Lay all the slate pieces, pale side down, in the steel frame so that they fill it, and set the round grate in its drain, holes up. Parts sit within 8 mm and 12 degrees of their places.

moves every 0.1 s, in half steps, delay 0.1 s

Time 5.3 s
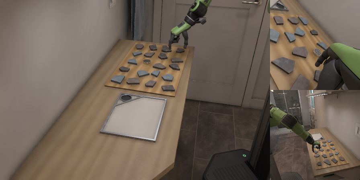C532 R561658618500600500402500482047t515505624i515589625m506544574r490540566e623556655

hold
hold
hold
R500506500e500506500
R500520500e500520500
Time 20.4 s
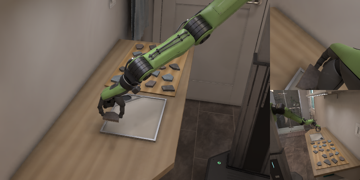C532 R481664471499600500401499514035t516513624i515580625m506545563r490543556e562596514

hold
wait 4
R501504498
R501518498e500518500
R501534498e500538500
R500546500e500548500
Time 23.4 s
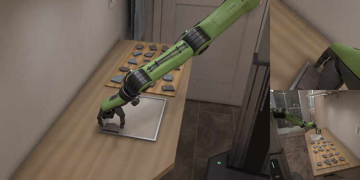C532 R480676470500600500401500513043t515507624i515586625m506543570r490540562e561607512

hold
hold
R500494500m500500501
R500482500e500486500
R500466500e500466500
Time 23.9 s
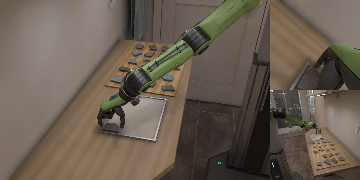C532 R480675470500600500401500513043t515507624i515586625m506544574r490540565e561607512

R502452501e500456503
R503444503e500456506
R502440501e500454506
R500448500e499454502
R500454500e500454500
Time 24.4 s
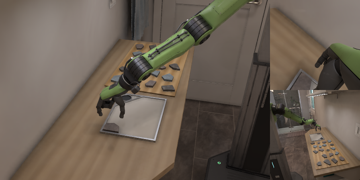C532 R480661470499600500401499514043t515507624i515586625m506544574r490540566e561594513

R500456500e501454498
R500464500e501452496
R502480501e501470496
Re501492498
hold
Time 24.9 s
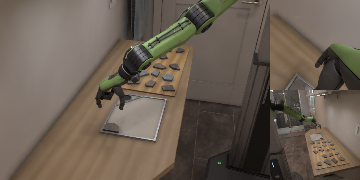C532 R481654470500600500401500513043t515507624i515586625m506544574r490540566e561585512

hold
hold
hold
B500500497
B500500488
B500500476
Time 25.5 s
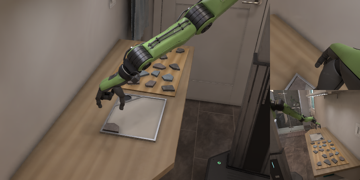C532 R480654471500600500401500513043t515507624i515586625m506544574r490540566e561585512

B500500464
R499500504 B500500454
B500500444
R500500503500502500500 B500500436
B500500430
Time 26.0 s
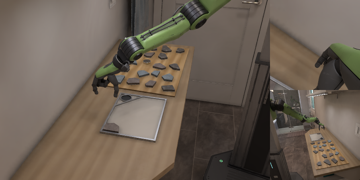C532 R472654502500600500404500529043t515507624i515586625m506544574r490540566e559585533

B500500424
R499500502 B500500420
B500500417
B500500417
B500500418
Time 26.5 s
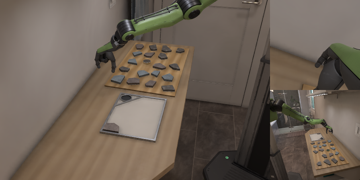C532 R470654553500600500415500553043t515507624i515586625m506544574r490540566e560584558

B500500420
R501498498 B500500425
B500500431
B500500438
B500500447
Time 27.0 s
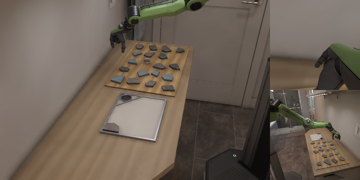C532 R482654608500600500433500574043t515507624i515586625m506544574r490540566e571585587

B500500456
R500498497 B500500467
B500500478
R500498494 B500500490
R500500494500498500500
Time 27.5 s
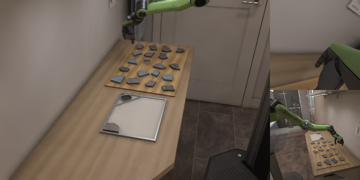C532 R494654634500600499444500583043t515507624i515586625m506544574r490540566e579585601

hold
hold
hold
hold
R520508501498512499500t500501500i500499500
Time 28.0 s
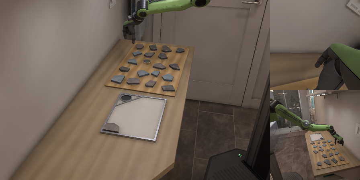C532 R495654634500600500444500583043t515507624i515586625m506544574r490540566e580585602

R543516499497526497500t500507500i501493500m500500499r500500499
R565522500497540497500t500503500i500497500m499500500r500500501
R580524502498550499500t500510500i501491500m500500498r500500499
R587526503500554500500t500498500i500503500m500500501r500500501
R587526500503552500500
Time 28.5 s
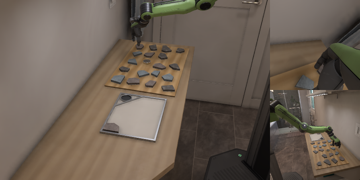C532 R507658635501600498467502594036t515512624i515581626m506544574r490540566e587590605

R576522497503546500500
R561516497504536498500
R534508497503520500500
hold
hold
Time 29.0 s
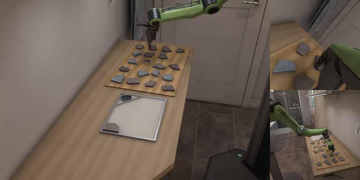C532 R524663635499600500502500600040t515509624i515584625m506544575r490540566e596595608

hold
hold
hold
R500510500e498510499
R500526500e498526499
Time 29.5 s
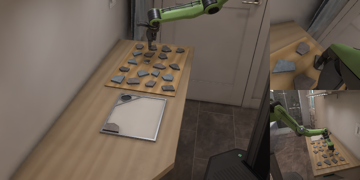C532 R524663635500600500502500600040t515509624i515584625m506544575r490540566e596595608

R500542500e498540499
R498550499e497544497
R498548499e498546499
R500540497e500544500
R500522500e499528502
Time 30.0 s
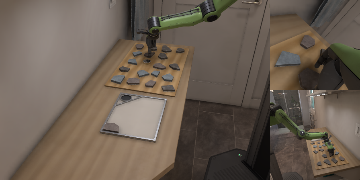C532 R524674635500600500502500600040t515509624i515584625m506544575r490540566e596605608

hold
hold
R501500498
hold
hold
Rt500505500i500495500
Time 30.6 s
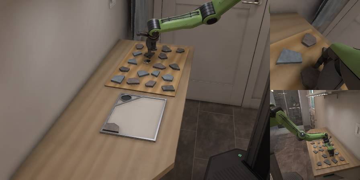C532 R524676635500600500502500600040t515509624i515584625m506544575r490540566e596609608

hold
hold
Rt500504500i500495500
Ri500495500
Rt500503500i500495500
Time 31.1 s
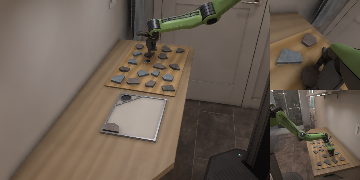C532 R524676635500600500502500600031t515515624i515578626m506544575r490540566e596609608

Rt500499500i500499500
Rt500506499i500494499m500500499r500500499
Rt501513498i501488498m500500497r500500497
Rt501518497i502483497
Rm500500497r500500497
Rt501518497i502482496m500500497r500500497
Rm500500497
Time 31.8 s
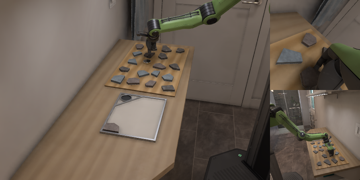C532 R524676635500600500502500600028t515517624i516575625m506544571r490540563e596609608

Rm500500497r500500497
Ri501483497m500500497r500501497
R500494500
R500482500m500500497r500501497e498484499
R500466500e498466499
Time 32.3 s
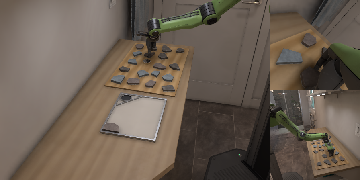C532 R524676635500600500502500600028t515517624i515575625m506544567r490541558e596609608

R500450500m500500497r500501498e500454500
R503444500e500452503
R503444500e500452503
R501454498m500501499r500501499e498454499
R500468500e498460496
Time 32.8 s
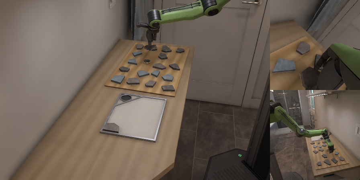C532 R524663635500600501502499600028t515517624i515575625m506544564r490542556e596598608

hold
hold
hold
hold
hold
B500500501
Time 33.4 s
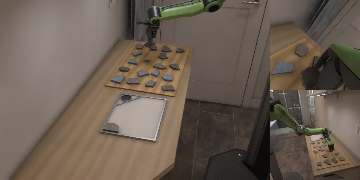C532 R524660635500600500502500600028t515517624i515575625m506545563r490543555e596593608

B500500508
B500500520
R500498497 B500500535
R498498496 B500500547
B500500559
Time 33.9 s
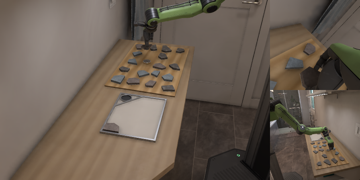C532 R518660624500600500495500600028t515517624i515575625m506545563r490543555e593593604

R500498497 B500500568
R500498497 B500500574
B500500577
B500500579
B500500578
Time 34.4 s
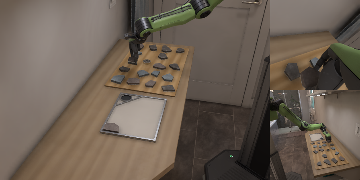C532 R500660583500600500470500595028t515517624i515575625m506545563r490543555e579593583

B500500575
R501498498500500500500 B500500568
B500500559
R502500501 B500500549
B500500536
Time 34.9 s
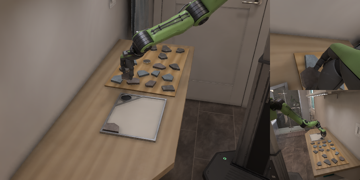C532 R494660539500600500448500585028t515517624i515575625m506545563r490543555e570593558

R500500503 B500500522
hold
R499500504
hold
hold
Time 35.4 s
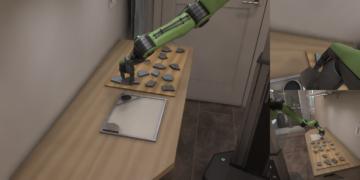C532 R494660530500600500443500582028t515517624i515575625m506545563r490543555e568593551

hold
R503500497500498500500
R508502488500488500500
R517506477498474499500
R524508465498460499500
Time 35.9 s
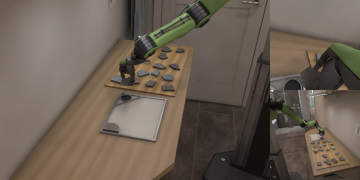C532 R495661529500600500439500579028t515517624i515575625m506545563r490543555e569593552

R531510458498452499500
R533508455498448499500
R536508455500446500500
R539508454500446500500
R542506454500448500500
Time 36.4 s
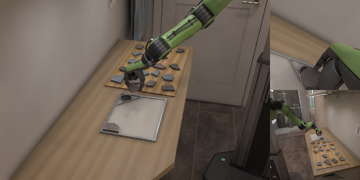C532 R503663519501600500411501545028t515517624i515575625m506545563r490543555e576597559

R538504461499456502500
R532502469499466502500
R518502482499480502500
hold
Rt500518497
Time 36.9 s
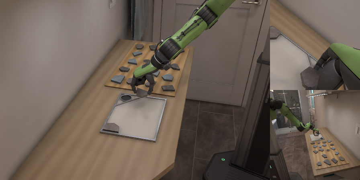C532 R511663511500600499401500516028t515517624i515575625m506545563r490543555e581600565

hold
hold
R501510498e500510500
R500526500e500528500
R500544500e500542500
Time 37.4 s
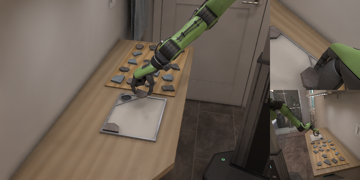C532 R511665511500600499401500516028t514517624i515575625m506545563r490543555e581600565

R500550500e501548498
R501548498e501548498
R501538498e499544502
R501522498e499526502
hold
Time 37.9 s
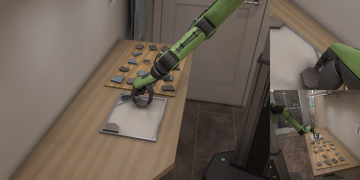C532 R511677511500600499401500516028t514517624i515575625m506545563r490543555e581612565

hold
hold
hold
Rt501513498i501487498
Rt500504500i500496500
Rt500499500i500501500
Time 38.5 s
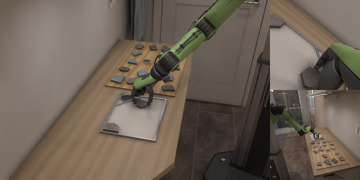C532 R511677511500600499401500516029t514517624i515575626m506545563r490543555e581613565

Rt500498500i500502500
Rt500497500i500503500
Rt500496500i500505500m500500501r500500501
Rt500495500i500505500m500499505r500498505
Rt500497500m500500506r500497506
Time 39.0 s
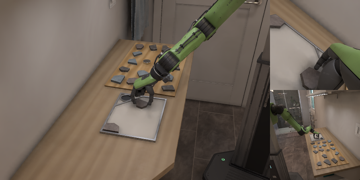C532 R511677511500600499401500516036t514512624i515581626m506544564r490543557e581613565

Rt501499500m500500506r500497507
Rm500500506r500499506
R502498501m500499505
R502490501502500501500m500499504
R500480500r500500501
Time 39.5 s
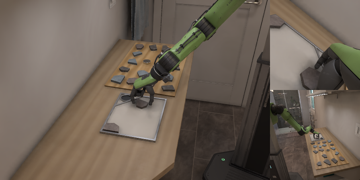C532 R511676511500600499401500516038t515510624i515583626m506544573r490540565e581613565

R500470500502500504500
R500466500502500504500
R501464498502500504500
R501468498503500503500
R501480498
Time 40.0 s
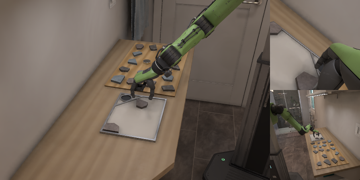C532 R511668511497600501401497516038t515511624i515583626m506543574r490540566e580611567

hold
hold
R499500504t500499500i500501500
R485502527502496507500t500497500i500504500
R470504556505490512500
R454504587507484516500t500497500
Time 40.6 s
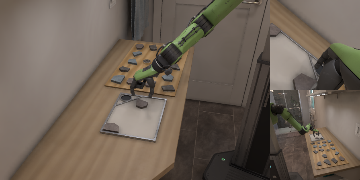C532 R510667513495600502401495515039t515510624i515584626m506543574r490540566e579610569

R445500605510480519500
R441496615510476519500
R443494617510476513500
R446494619509476511500
R447494621509478505500
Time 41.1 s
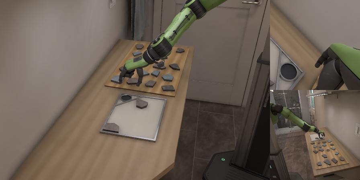C532 R495667539479598508402480496043t515507624i515586626m506543574r490540566e573593589

R453494623510478501500
R462496625508480497500
R470498627506480492500
R482498629506482490500
R496500631506484490500
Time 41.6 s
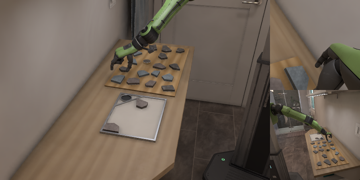C532 R484666572478597511405481476043t515507624i515586626m506543574r490540566e567575597

R510502630505486488500
R524504629505488488500
R536504625505490491500
R547504621505492491500
R556504619506492492500
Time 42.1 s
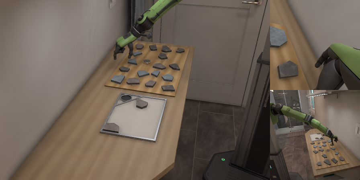C532 R487667606486598513407492463043t515507624i515586626m506543574r490540566e569573600

R563502614505492494500
R568500608507494495500
R563498590507496495500
R552498568505496497500
R530498536
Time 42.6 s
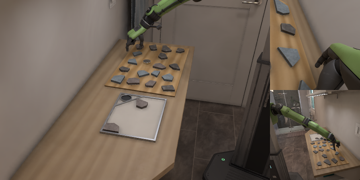C532 R503667634491598517409499457043t515507624i515586626m506543574r490540566e576579603

R511500512
R500500500501500498500
hold
hold
hold
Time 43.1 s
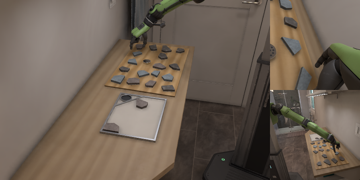C532 R507667639491598519410500457043t515507624i515586626m506543574r490540566e577580603

hold
R498498499
hold
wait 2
R500504500
R500518500e500520500
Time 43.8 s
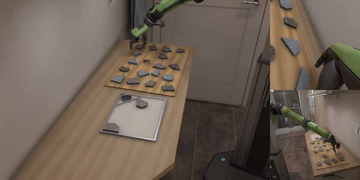C532 R507667639491598519410500457043t515507624i515586626m506543574r490540566e577580603

R500534500e500534500
R500542500e500544500
R500540500e500542500
R500526500e500528500
R500510500
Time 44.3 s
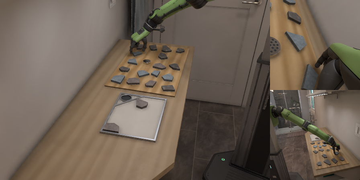C532 R507676639491598519410500456043t515507624i515586626m506543574r490540566e577589603

hold
hold
hold
hold
Rt500505500i500496500
hold
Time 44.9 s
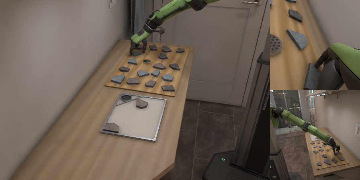C532 R507676639491598519410500457043t515507624i515586626m506543574r490540566e577589603

Rt500505500
Rt500504500i500496500
Rt500503500i500496500
Rt500503500i500496500
Rt500503500i500495500
Rt501500500i500498500
Rt501507499i501492499m500500499r500500499
Rt501514498i502486498m500500497r500500497
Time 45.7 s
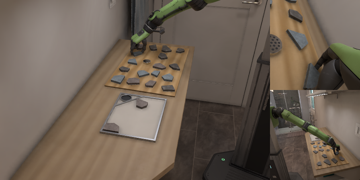C532 R507676639491598519410500457033t515514624i515579626m506543574r490540566e577590603

Rt501518497i502483497
Rm500500497r500500497
Rt500518497i501482496m500500497r500500497
Rm500500497
Ri502482497m500500497r500501497
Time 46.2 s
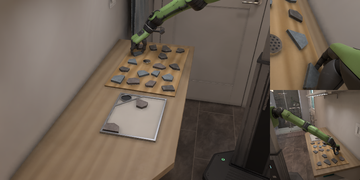C532 R507676639491598519410500457030t515515624i515577625m506543570r490540561e577590603

R500496500m500500497r500501497
R500484500e500486500
R500468500t501518497m500500497r500501498e500470500
R501454498e500458500
R503452497e500454500
